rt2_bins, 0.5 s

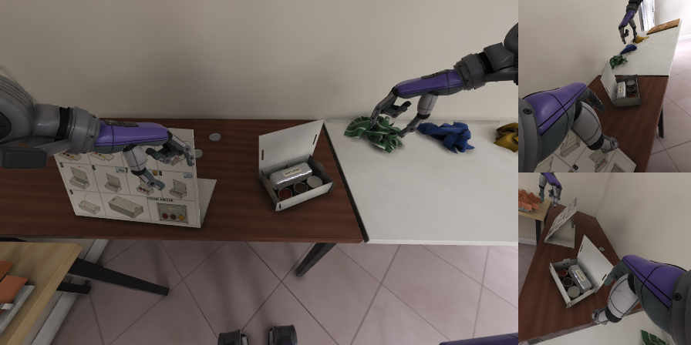R 495 -364 1070, -6 14 -99, 65 76 7, 36, tips 15 12 124, 15 82 125, 6 43 74, -10 40 66. L 400 146 1056, -6 -20 -98, -70 71 -11, 38, tips 15 -10 124, 15 -83 125, 6 -43 74, -10 -40 66. Base. Head -5 50. Camera 156 -7 1329, 64 -6 -77, -9 -100 0

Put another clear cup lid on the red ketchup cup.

0 128 128 128 128 128 128 160 128 128 128 128 128 128 128 128 128 128 128 128 128 128 128 128 128 128 153 128 128 128 128 128 128 128 128 128 128 128 128 143 145 137 128 128
